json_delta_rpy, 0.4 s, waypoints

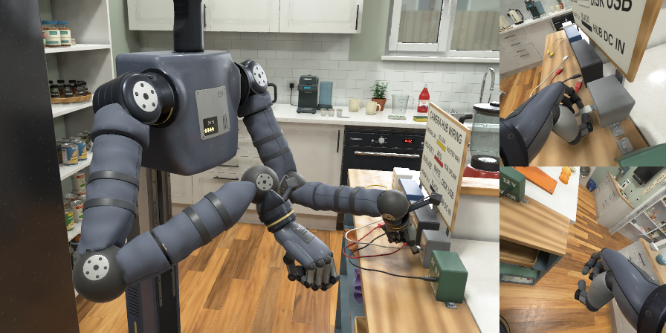R 450 -165 138, 0 0 -100, 100 0 0, 4, tips 18 33 106, 18 61 108, 6 43 74, -10 40 66, -22 39 59. L 565 305 34, 36 16 -92, 39 -92 0, 4, tips 21 -33 107, 18 -58 108, 7 -45 63, -10 -44 56, -22 -42 51. Base. Camera 706 -843 607, -48 83 -30, 86 50 1

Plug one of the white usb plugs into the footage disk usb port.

{"right": {"position": {"x": 0.4, "y": 1.2, "z": 0.0}, "rotation": {"roll": -0.1, "pitch": 0.0, "yaw": 0.0}, "thumb": {"thumb_x": 0.5, "thumb_y": -0.2, "thumb_z": 0.0}, "index": {"index_x": -0.5, "index_y": 0.5, "index_z": 0.6}, "middle": {"middle_x": 0.0, "middle_y": 0.0, "middle_z": -0.1}, "ring": {"ring_x": 0.0, "ring_y": 0.0, "ring_z": 0.1}, "little": {"little_x": 0.2, "little_y": -0.2, "little_z": -0.5}}, "left": {"position": {"x": 7.2, "y": 6.8, "z": 1.0}, "rotation": {"roll": 0.0, "pitch": -0.1, "yaw": 0.4}, "grip": 0.00, "thumb": {"thumb_x": 2.8, "thumb_y": -27.0, "thumb_z": -19.1}, "index": {"index_x": 6.2, "index_y": 22.8, "index_z": -16.9}, "middle": {"middle_x": 0.0, "middle_y": 0.0, "middle_z": 0.1}, "ring": {"ring_x": -0.4, "ring_y": -0.1, "ring_z": -0.9}, "little": {"little_x": 0.4, "little_y": 0.1, "little_z": 0.1}}, "base": {"forward": -0.1, "left": 0.0, "turn_left": 0.0}}
